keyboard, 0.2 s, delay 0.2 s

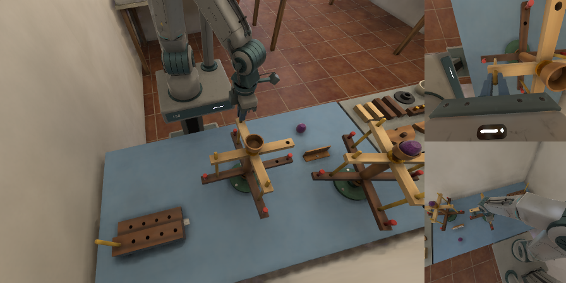R 78 520 436, 0 100 -1, 24 -1 -97, 11. Base. Camera 799, -4 84 54, 100 5 0

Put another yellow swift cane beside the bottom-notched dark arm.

> f4 x9
